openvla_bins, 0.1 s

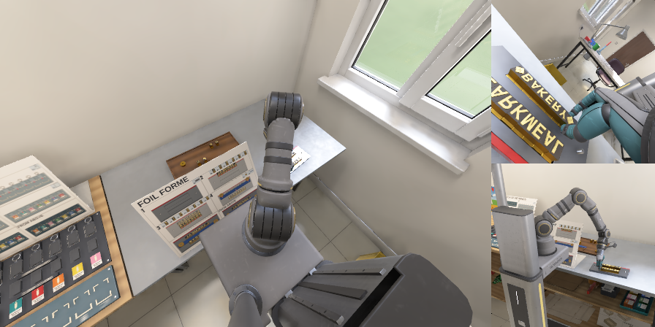R 194 34 852, 2 56 83, 63 64 -44, 6, tips 12 26 104, 13 51 106, 5 37 57. Base. Head -34 58. Camera 767, 0 -54 -84

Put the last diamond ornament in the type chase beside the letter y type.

128 128 128 128 128 128 0 127 125 129 127 131 129 128 128 128 128 128 128 128 128
